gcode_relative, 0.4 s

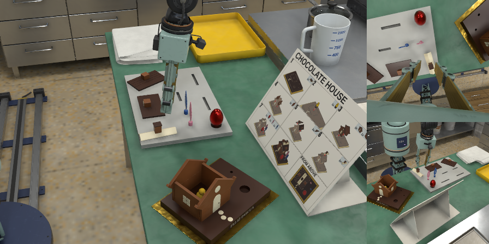R 719 -142 134, -13 -2 -99, -32 -95 6, 51. Camera 512 -1253 909, 18 78 -61, 97 -23 0

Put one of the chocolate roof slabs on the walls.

G91 G1 X-20.0 Y88.9 Z-20.2 A2.1 B2.4 C11.5 S55.9
